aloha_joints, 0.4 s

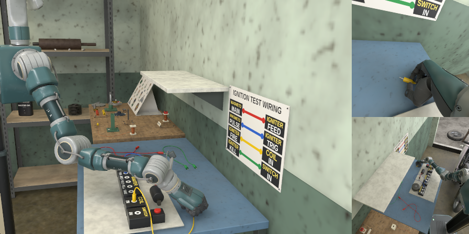R joints 9 34 52 58 38 -55 -5, 418 -675 -4, 31 23 -92, 60 -80 0, 0, tips 18 35 106, 19 57 107, 7 43 68, -10 40 61, -21 40 55. Torso joints 755. Base. Camera -232 -1448 584, 57 78 -25, 81 -59 2
[0.162, 0.591, 0.899, 1.011, 0.662, -0.967, -0.086, 0.00, 0.018, 0.035, 0.106, 0.019, 0.057, 0.107, 0.007, 0.043, 0.068, -0.010, 0.040, 0.061, -0.021, 0.040, 0.055, 0.755, 0.000, 0.000, 0.000]

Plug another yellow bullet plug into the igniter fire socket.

[0.132, 0.575, 0.877, 1.179, 0.587, -1.034, 0.009, 0.00, 0.019, 0.041, 0.103, 0.020, 0.051, 0.104, 0.007, 0.043, 0.064, -0.010, 0.041, 0.058, -0.021, 0.041, 0.053, 0.755, 0.000, 0.000, 0.000]
